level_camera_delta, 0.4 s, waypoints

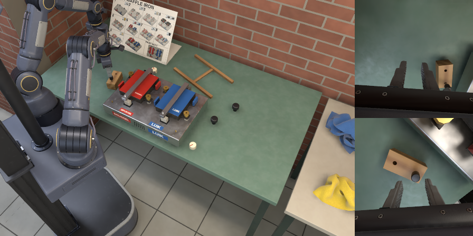R -372 1163 1220, 0 100 0, 26 0 -97, 42. L -427 1107 1386, 0 100 0, 88 0 -47, 28. Base. Camera 2096, -1 79 61, 100 1 0

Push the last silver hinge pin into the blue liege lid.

R502528496500500499500 L501501499 B500500500
